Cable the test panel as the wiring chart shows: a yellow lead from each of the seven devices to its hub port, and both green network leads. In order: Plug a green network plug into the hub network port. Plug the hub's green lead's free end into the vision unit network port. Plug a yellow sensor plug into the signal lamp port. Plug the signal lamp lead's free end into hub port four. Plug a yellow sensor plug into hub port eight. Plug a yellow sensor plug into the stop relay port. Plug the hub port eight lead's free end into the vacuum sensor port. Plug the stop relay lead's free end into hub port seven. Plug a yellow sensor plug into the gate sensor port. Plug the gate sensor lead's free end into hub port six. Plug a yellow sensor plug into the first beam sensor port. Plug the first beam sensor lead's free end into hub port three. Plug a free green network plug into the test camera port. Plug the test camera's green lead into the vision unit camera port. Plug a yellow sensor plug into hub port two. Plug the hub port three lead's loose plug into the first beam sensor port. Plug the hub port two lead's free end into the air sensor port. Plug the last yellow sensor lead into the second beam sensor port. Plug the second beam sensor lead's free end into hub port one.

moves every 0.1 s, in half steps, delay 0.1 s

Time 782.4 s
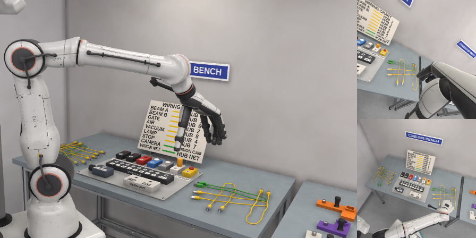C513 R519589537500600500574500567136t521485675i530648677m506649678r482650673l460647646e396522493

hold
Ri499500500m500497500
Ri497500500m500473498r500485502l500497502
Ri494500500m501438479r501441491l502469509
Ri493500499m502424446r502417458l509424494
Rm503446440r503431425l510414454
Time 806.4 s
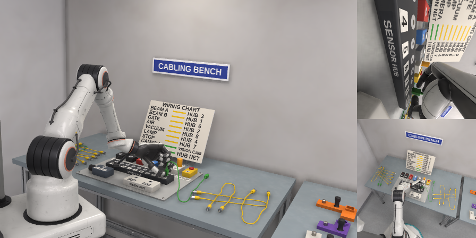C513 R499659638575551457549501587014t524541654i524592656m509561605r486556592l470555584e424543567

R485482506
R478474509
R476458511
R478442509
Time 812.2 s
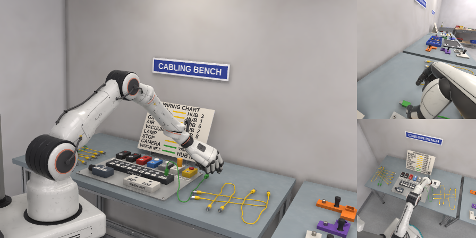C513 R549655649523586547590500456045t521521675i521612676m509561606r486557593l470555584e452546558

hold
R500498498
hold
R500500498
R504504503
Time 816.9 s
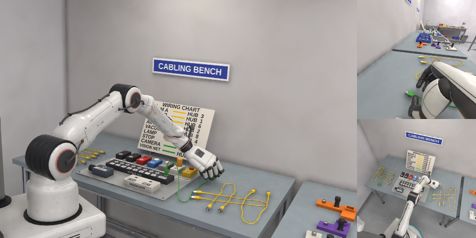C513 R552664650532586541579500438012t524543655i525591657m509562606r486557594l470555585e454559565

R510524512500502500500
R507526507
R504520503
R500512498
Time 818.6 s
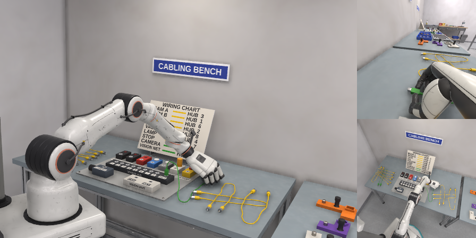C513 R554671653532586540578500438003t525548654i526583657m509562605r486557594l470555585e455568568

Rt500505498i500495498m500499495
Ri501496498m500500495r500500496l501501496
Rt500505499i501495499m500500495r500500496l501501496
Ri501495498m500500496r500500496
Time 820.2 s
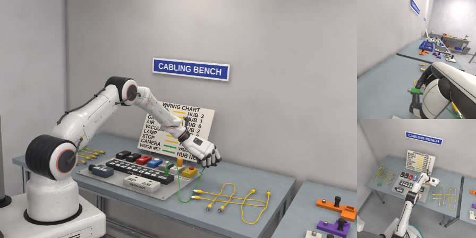C513 R547649649531590530585488449002t524550654i526581657m509564588r486560579l469560572e450552563

R432440466455466491500t503521490i504480488r500501500
R431454463453466491500t504523488i504478486
R430466465453464491500t503522489
R430472465453464493500i503477486
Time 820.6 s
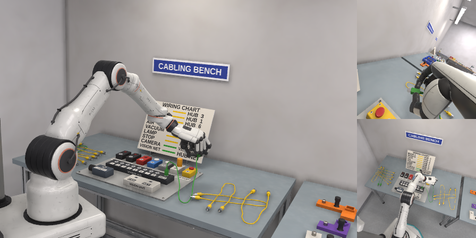C513 R532638641532595507593470479001t524551654i526582657m509564589r486561579l469560572e441538558

R431476463453466493500
R430478465453466491500
R430478465453464491500
R428478465453464493500
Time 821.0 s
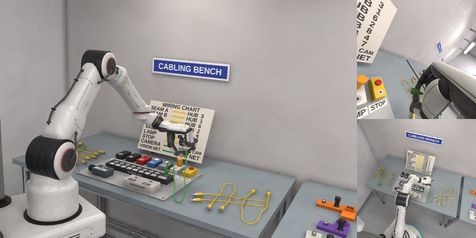C513 R518633633540590484591463516001t524551655i525582657m509564589r486561579l469560572e432529553

R429478463453466493500
R430480465453466491500
R430486465453464491500
R429494463453466493500
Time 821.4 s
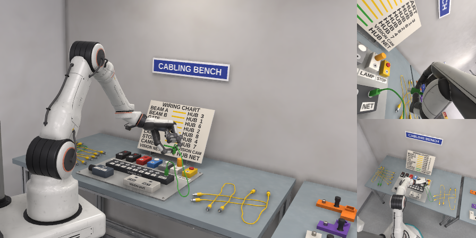C513 R503627625552578466580469552001t524551655i525582657m509564589r486561579l469560572e424522547

R429506463453466493500
R432516466454466493500
R440528469460470494500
R449540472466476495500
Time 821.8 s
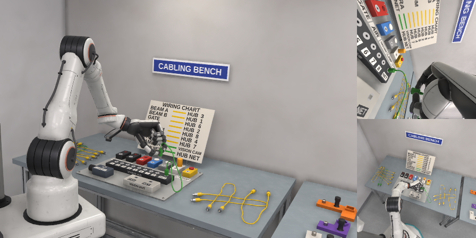C513 R488629618567561458561487578001t524551655i526582657m509564589r486561579l469560572e417518542

R464548481474484496500
R476552486482490499500t504521489i504479487
R489554492492494501500
R497552493t504519490i504480488
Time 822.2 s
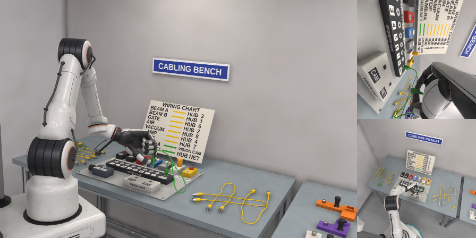C513 R482638615574552457551499586001t524551654i528582657m509564589r486561579l469560572e414520546

R501544496t503515493i500484490m500501499r500501499
R500534498t503514493i501485491m500500499
R500524498t503514493
R500514498t502510495i502489494
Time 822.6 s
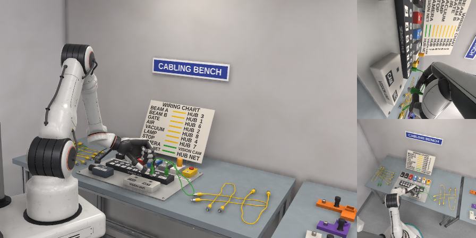C513 R481648614574552457551500586002t525550655i526581657m509564588r486562579l469560571e414525552

R500506498
hold
Rm500500501r499500500
hold
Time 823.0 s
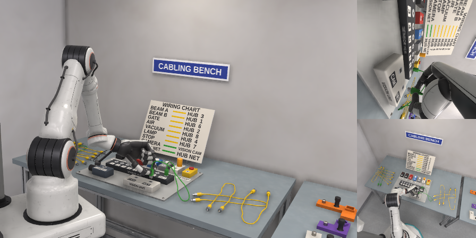C513 R481649615574552457551500586002t526550654i526581657m509564588r486562579l469560571e415526553

hold
hold
hold
hold
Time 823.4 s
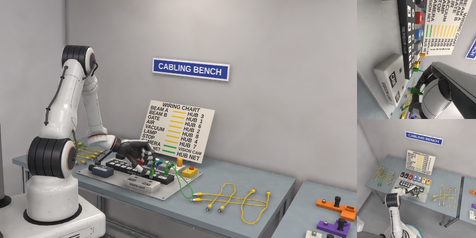C513 R481649615574552457551500586002t525550654i526581657m509564589r485562579l468560572e415526553

R498502498498500500500
R498508498498498498500
R496514497496496497500
R496516497496494497500
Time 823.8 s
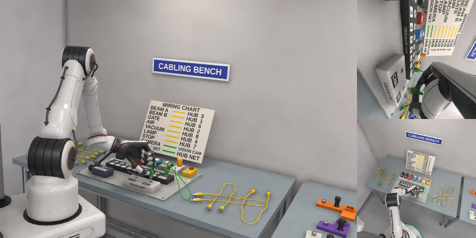C513 R481651615575551457550500587002t525550654i526581657m509564589r485562579l468560572e414527554

R498514498
R500510498
R500508498
R501506496
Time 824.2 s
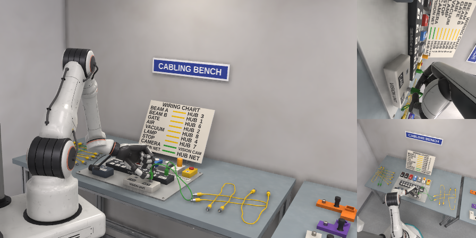C513 R481654615576550458548501588002t526550654i526581657m509564589r485562579l468560572e414529556

R501506496
R501508496
R500510498t501512495i502489494
R501510496t502514494i503486493
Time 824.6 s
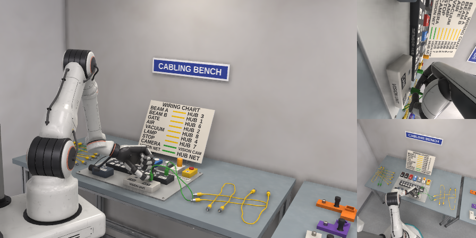C513 R481655615576550458548501588002t526550654i526581657m509564589r485562579l468560572e414530557

R501510496t502516493i503484491
R501512496t503519491i504482489
R501514496t503521490i504480488
R501514494t504523489i504478486
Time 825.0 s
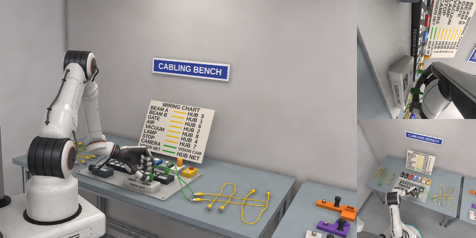C513 R481657615576550458548501588001t524550654i529581657m509564589r485562579l468560572e415531558

R501514494
R503514494
hold
hold
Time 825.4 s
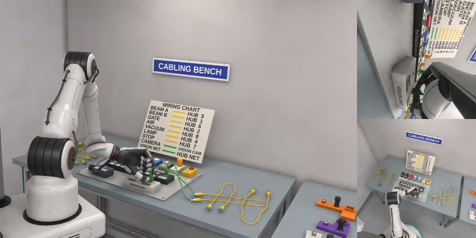C513 R481658615576550458548500588001t522550654i526582656m509564589r485562579l468560572e415532559

Rt506521490i504480488
Rt503510496i502490495
Rt500499500i499500500
Ri499501500
Rt500498500i499502500
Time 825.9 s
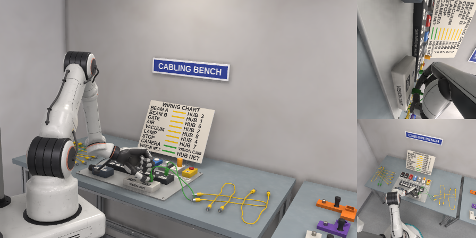C513 R481658615576550458548501588002t522550654i526582656m509564589r485562579l468560572e415532559

Rt500498500i500502500
Rt500496500i499503500
Rt501493500i499509500m500498507r500497506l501498505
Rt502495500i499507499m500497510r500498505l500498504
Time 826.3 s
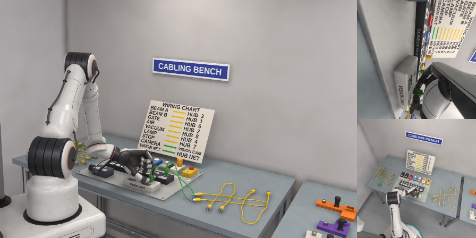C513 R481659614576550458548501588007t522547654i525585657m509564589r485562579l468560572e415532560

Ri500504500m500498511r500497509l501498506
Rm500500509r500499506l502496505
Rr500500505l502497505
Rm500501504r500500503l501498504
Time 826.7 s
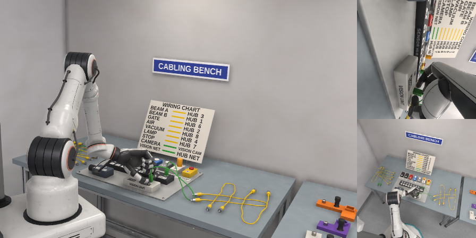C513 R481659614576550458548501588014t524542654i525592657m509561601r485558588l469556579e415532560

R500496498r500500503
R500494498r500500503l500500502
R500494498r500500502l500501502
R498494498r500499502
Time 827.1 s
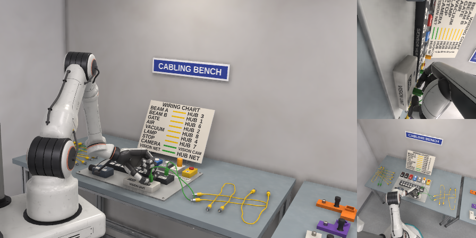C513 R481659615576550458548501588014t524542654i525592657m509562605r486558592l470554583e415532559

R498494498
R496492499
R489488504
R483484508
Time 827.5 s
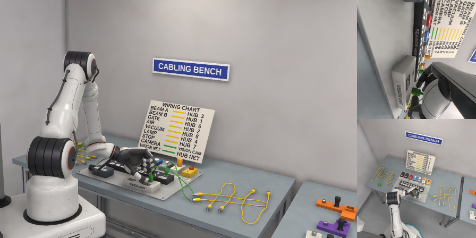C513 R481658615576550458548501588014t524542654i525592657m509562605r486557594l469555584e414531559

R478472509
R476458509
R481438507
R487424504
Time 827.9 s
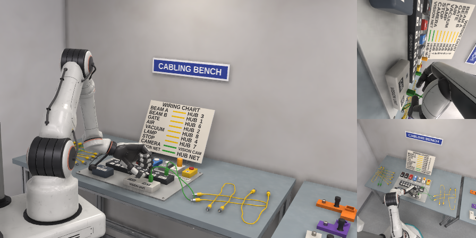C513 R476652617576550458548501588014t524542654i525592657m509562605r486557594l469555584e412529556

R503414496
R522412485
R549422469
R573434456
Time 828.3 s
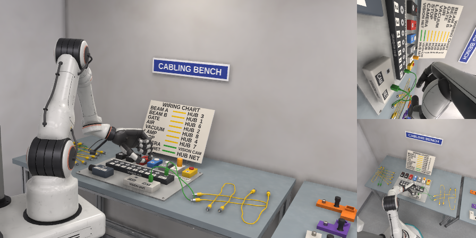C513 R477634617576550458548501588014t524542654i525592657m509562605r486557594l469555584e412519544

R589448446
R598460442
R596470441
R593474443
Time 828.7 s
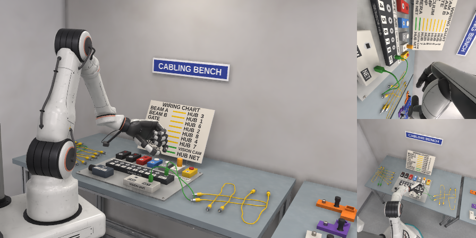C513 R495623606576550458548501588014t524542654i525592657m509562605r486557594l469555584e417512531

R573478454
R549484467
R525490483
hold
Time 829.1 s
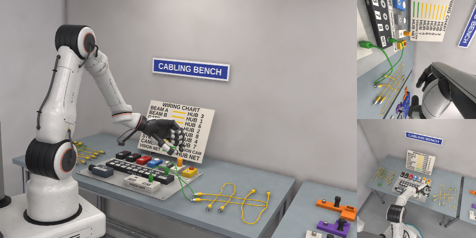C513 R511618596576550458548501588014t524542654i525592657m509562605r486557594l469555584e421510523

hold
R508502501504504501500t501501500i500499500
R518506501512508502500t501502500i500498499r500500499
R532510503520514503500t500504499i500496498m500500497r500500497l501501498
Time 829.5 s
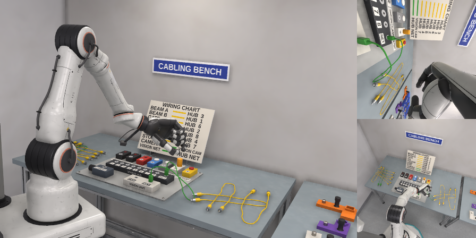C513 R513618596575550458549500587014t524542654i525592657m509562605r486557594l469555584e421510523

R544514506528520504500t500500501i500499500m499500500r501500500l501500500
R559520509535528507500t500499501i500501501r500500501
R570524508541532508500m500500502
R575526509545534509500l500500501
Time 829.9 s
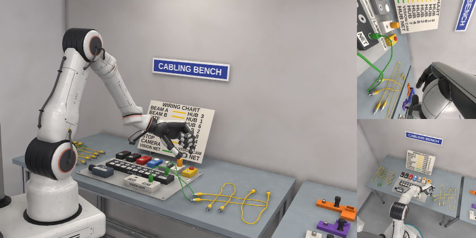C513 R522622597566562458562486577011t524543655i525590656m509562605r486557593l470555584e426513528

R575526509547534507500
R575524511547534507500
R575524509547534507500
R575526509547534507500
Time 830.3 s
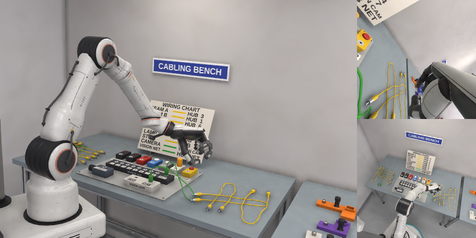C513 R538629600551579466581469550012t525543655i525591657m509562605r486557594l470555585e436519536

R575526509547534507500
R575526511547536507500
R575526511547536507500
R575528511547534507500
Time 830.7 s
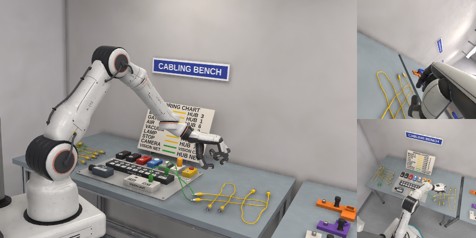C513 R554636604538591484592464514012t525543655i525591657m509562605r486557594l470555585e446526540

R575526509547534507500
R573526511547536507500
R573526511547536507500
R575528511546536507500
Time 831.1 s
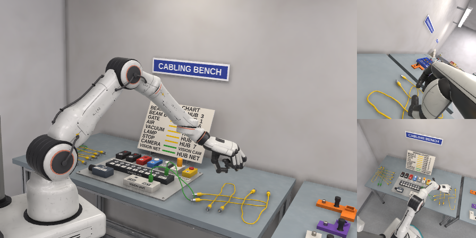C513 R570643607531595507593471477012t525543655i525591657m509562605r486557594l470555585e457535544

R573528511546534507500
R565530512542530506500
R557532510536526505500
R543538512526520502500
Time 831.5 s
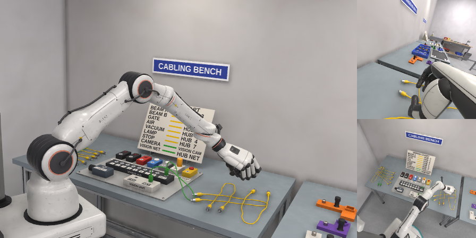C513 R585650611530590530585490448012t525543655i525591657m509562605r486557594l470555585e467547546

R533542511518514501500
R519540509510508499500
R509534505
R501524504502500498500
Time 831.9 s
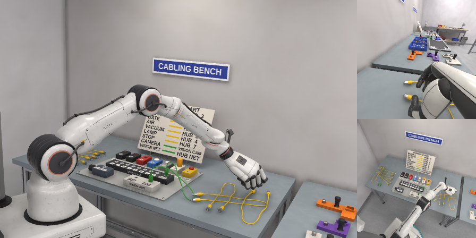C513 R593659614532586540578500437012t525543655i525591657m509562605r486557594l470555585e473558548

R499516504
hold
hold
R498498498
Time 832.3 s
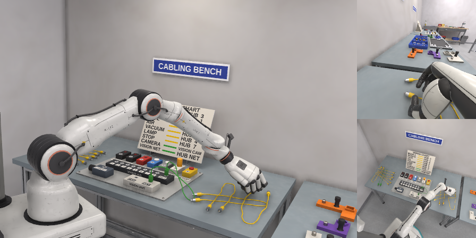C513 R594663615533585540578500437012t525543655i525591657m509562605r486557594l470555585e474561549

hold
R500500500
R503506505
R505512509500498502500
R508522511
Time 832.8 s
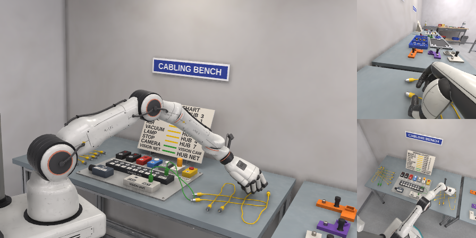C513 R594663615533585540578500437012t525543655i525591657m509562605r486557594l470555585e474562549

R512524514500498500500
R507526509
R504520503
R500514500
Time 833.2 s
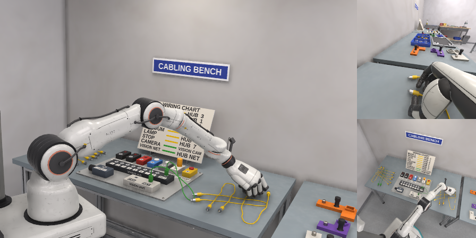C513 R596669618531586540579500439012t525543655i525591657m509562605r486557594l470555585e476569551

R498510498
hold
hold
Rt499502500i499499500
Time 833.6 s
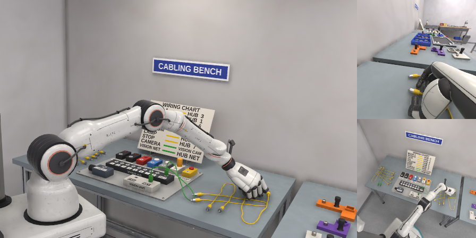C513 R597671618531586541579500439012t525543655i525591657m509562605r486557594l470555585e476571551

Rt499505500i500495500
hold
Rt500504500i501495500
Ri501495500
